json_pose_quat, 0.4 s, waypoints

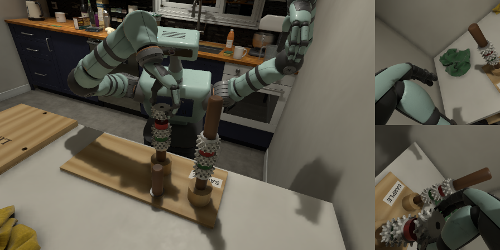R 567 22 1105, 18 -11 -98, 51 86 0, 44, tips 12 9 104, 18 66 105, 3 66 105. L 493 308 1259, 0 0 -100, -100 0 0, 81, tips 13 10 103, 18 -89 104, 3 -90 105. Base. Camera 1020 103 1360, -84 -2 -54, -8 99 8
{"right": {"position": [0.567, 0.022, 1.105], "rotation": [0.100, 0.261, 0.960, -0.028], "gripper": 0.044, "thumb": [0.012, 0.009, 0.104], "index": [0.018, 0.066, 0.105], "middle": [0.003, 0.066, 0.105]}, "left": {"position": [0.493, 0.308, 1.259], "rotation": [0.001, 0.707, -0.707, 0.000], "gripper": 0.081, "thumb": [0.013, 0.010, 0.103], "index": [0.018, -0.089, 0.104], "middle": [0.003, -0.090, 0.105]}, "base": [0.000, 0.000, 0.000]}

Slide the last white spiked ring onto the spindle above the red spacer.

{"right": {"position": [0.567, 0.021, 1.089], "rotation": [0.100, 0.257, 0.961, -0.028], "gripper": 0.030, "thumb": [0.013, 0.028, 0.101], "index": [0.018, 0.053, 0.103], "middle": [0.003, 0.060, 0.104]}}
